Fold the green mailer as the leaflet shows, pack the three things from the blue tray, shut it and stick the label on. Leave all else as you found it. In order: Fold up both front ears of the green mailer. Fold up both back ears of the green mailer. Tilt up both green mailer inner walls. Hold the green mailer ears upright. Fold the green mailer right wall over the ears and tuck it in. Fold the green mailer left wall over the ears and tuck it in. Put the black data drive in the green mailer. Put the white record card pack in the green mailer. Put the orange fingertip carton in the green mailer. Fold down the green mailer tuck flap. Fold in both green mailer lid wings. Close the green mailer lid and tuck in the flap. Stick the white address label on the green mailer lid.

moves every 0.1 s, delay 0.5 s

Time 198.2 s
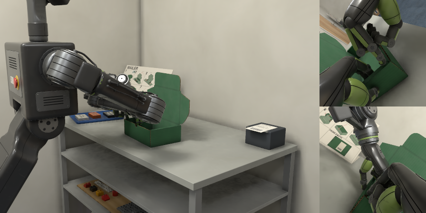C512 R465592623527586543560450563000t521544580i517550625m506543574r490541567l478539560e494563536 L476602633518598494450515585003t515460622i524441625m507441625r490457556l478458551e383553665

Ri502489496
Ri502487495
Ri502488495 Lt505479491i497513495m498512494
Ri502486495 Lt505484493i497510496m498509495
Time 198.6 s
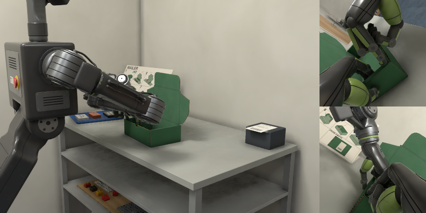C512 R465592623528586543560450563000t521544580i517551625m506543574r490541567l478539560e494564536 L476602633518598494450515585003t515460622i524441625m507441625r490457556l478458551e383553665

Lt504487495i498508497m499508495
Lt504490496i498507497m499507496
Ri503485494 L500498500t504491497i499506498m500506497
L500498500t504492497i499505498m499505497
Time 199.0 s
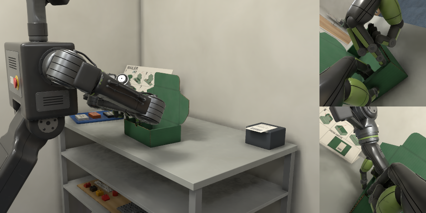C512 R465592623528586543560450562000t521544580i517551626m506543574r490541567l478539560e494564536 L476602633518598494450515585003t515460622i524442625m507441625r490457556l478458551e383553665

Lt504492498m500504498
Ri499484493 Lt504492498i500503499
Ri498483493 Lm500502499
Ri500482492 Lt504490497m500503499
